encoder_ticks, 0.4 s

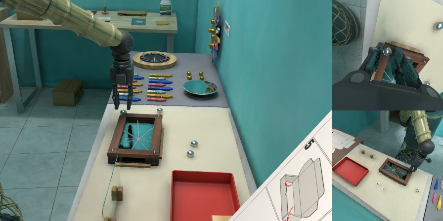R joints 144 -2 39 94 -25 -58 137, 699 120 107, 1 0 -100, 100 0 1, 32. Torso joints 407. Base. Camera 866 -1093 694, 0 89 -45, 100 2 3
3689,2029,2494,3115,1767,1383,3612,32,407,0,0,2048

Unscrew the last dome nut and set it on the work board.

3700,1998,2453,3123,1818,1416,3725,32,407,0,0,2048
